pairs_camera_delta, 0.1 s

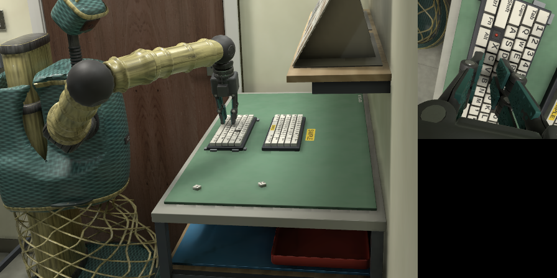R 64 -75 1849, 12 86 50, 97 0 -23, 22. Base. Camera 600, -7 -94 -33

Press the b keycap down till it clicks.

position x=+1 y=+1 z=+3 rotation rx=-6.0 ry=-0.1 rz=+1.4 grip=+4
